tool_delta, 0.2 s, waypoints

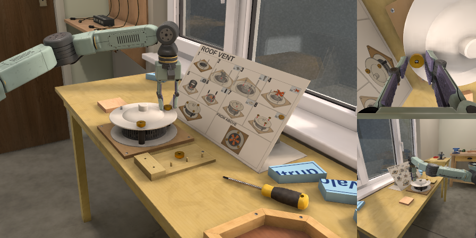R -32 468 1199, 0 100 0, -99 0 -16, 36. Base. Camera 568, 0 40 92, 100 -1 0

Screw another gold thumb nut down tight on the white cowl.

R500500500500500482500 B500500500
